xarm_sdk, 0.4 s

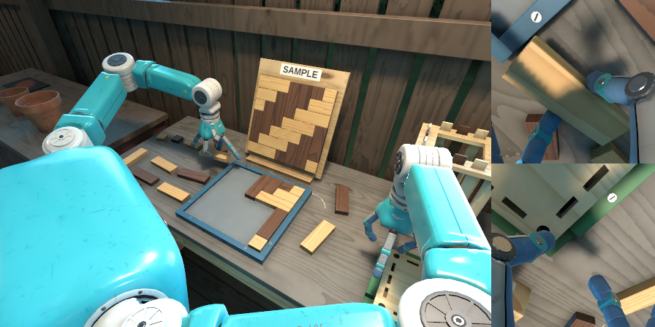R 543 -314 72, 1 0 -100, -33 94 0, 42, tips 0 -28 124, 96 0 108, 0 28 123, -94 0 111. L 442 247 51, 0 0 -100, -90 -43 0, 32, tips 0 23 123, 92 0 112, 0 -22 123, -89 0 114. Base. Camera 84 -448 588, 45 65 -60, 81 -59 -4
right.set_servo_cartesian([543.1, -313.7, 71.7, 179.9, 0.4, -160.9])
right.set_gripper_position(284)
right.move_thumb(0.0, -27.8, 123.6)
right.move_index(95.8, 0.0, 108.4)
right.move_middle(0.0, 27.7, 122.9)
right.move_ring(-93.9, 0.0, 110.6)
left.set_servo_cartesian([442.4, 246.8, 50.8, -179.8, 0.0, -64.5])
left.set_gripper_position(215)
left.move_thumb(0.0, 22.9, 123.3)
left.move_index(92.2, 0.0, 112.1)
left.move_middle(0.0, -22.5, 123.3)
left.move_ring(-89.2, 0.0, 114.1)
base.move(0.0, 0.0, 0.0)

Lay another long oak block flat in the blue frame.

right.set_servo_cartesian([543.2, -314.0, 71.5, 179.9, 0.4, -160.9])
right.set_gripper_position(282)
right.move_thumb(0.0, -27.6, 123.6)
right.move_index(95.0, 0.0, 108.9)
right.move_middle(0.0, 27.2, 122.6)
right.move_ring(-96.9, 0.0, 107.7)
left.set_servo_cartesian([427.4, 151.5, 63.0, -179.8, 0.1, -66.8])
left.set_gripper_position(114)
left.move_thumb(0.0, 18.4, 121.6)
left.move_index(91.2, 0.0, 113.1)
left.move_middle(0.0, -16.0, 121.5)
left.move_ring(-88.6, 0.0, 114.5)
base.move(-0.1, 0.0, 0.0)
